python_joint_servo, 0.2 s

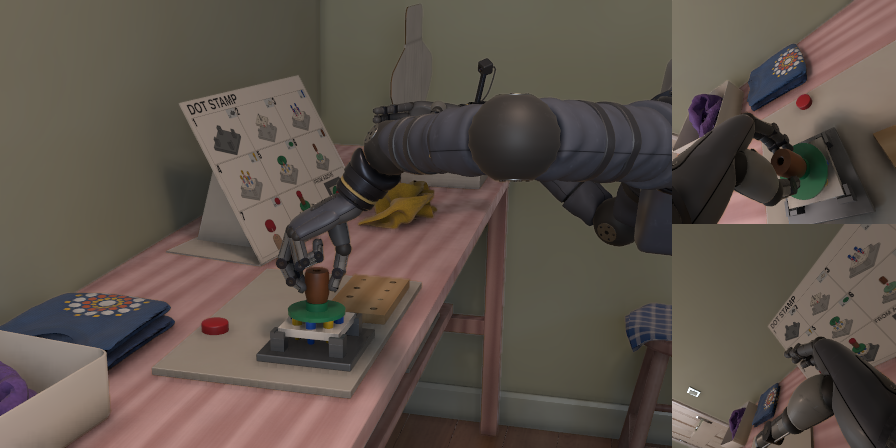R joints 25 25 10 100 -93 60 -132, 597 -226 261, 14 99 6, 99 -14 -3, 96, tips 15 -12 123, 21 106 124, 4 106 125, -13 107 122, -28 104 102. L joints 116 67 -123 119 57 -66 78, 523 329 113, 0 1 -100, -95 -30 0, 28, tips 15 -24 125, 24 -68 125, 6 -67 125, -10 -42 58, -22 -41 52. Torso joints 680. Base. Camera -49 1543 562, 39 -88 -26, -91 -41 0
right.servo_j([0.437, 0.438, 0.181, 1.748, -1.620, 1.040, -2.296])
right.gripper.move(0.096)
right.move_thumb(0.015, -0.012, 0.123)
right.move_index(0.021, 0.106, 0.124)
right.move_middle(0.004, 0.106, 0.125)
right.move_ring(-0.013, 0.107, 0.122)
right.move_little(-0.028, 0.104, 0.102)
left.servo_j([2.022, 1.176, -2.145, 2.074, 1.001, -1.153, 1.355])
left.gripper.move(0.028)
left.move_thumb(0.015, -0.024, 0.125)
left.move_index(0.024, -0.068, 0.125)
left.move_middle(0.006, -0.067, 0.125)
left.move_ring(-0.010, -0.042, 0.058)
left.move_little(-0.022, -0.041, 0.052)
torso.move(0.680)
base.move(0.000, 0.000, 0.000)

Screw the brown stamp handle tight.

right.servo_j([0.437, 0.438, 0.181, 1.747, -1.619, 1.040, -2.297])
left.servo_j([2.021, 1.276, -2.136, 2.028, 1.156, -0.909, 0.840])
left.gripper.move(0.013)
left.move_thumb(0.015, -0.032, 0.123)
left.move_index(0.024, -0.064, 0.124)
left.move_middle(0.006, -0.064, 0.124)
left.move_little(-0.021, -0.041, 0.053)
